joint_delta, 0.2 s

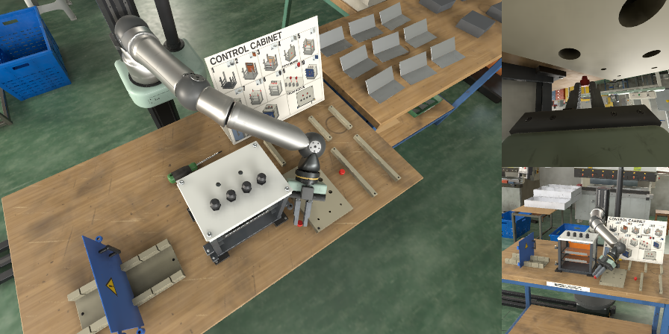R joints -4 84 63 43 59 -75 95, 841 161 34, 63 -50 -60, 62 79 0, 16. Torso joints 517. Base. Camera 935 -81 750, -40 26 -88, 52 86 2

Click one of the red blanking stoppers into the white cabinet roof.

R506479505538507475513484
